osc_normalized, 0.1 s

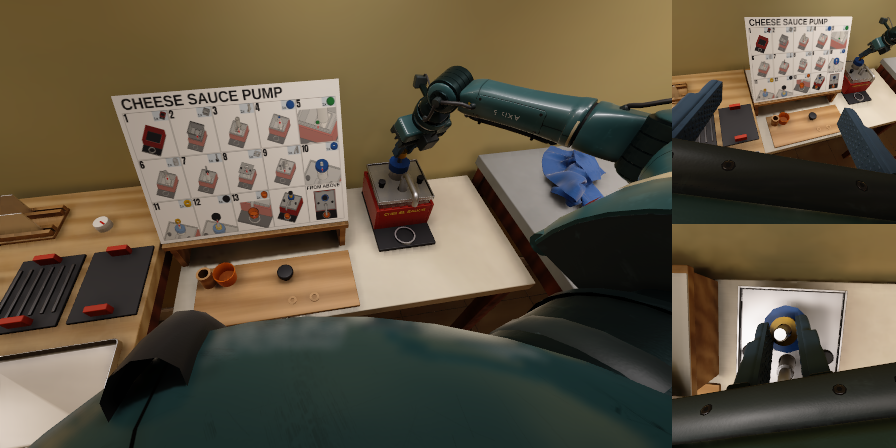R 552 -423 195, 42 0 -91, -2 -100 -1, 23. L 291 295 532, 72 -56 -40, -63 -78 -6, 110. Base. Head -25 52. Camera 97 -32 643, 56 -26 -79, -42 -91 0

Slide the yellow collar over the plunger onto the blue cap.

[-0.003, 0.000, -0.012, 0.000, 0.000, 0.000, 0.76, 0.000, 0.000, 0.000, 0.000, 0.000, 0.000, -1.00, 0.000, 0.000, 0.000, 0.000, 0.000]
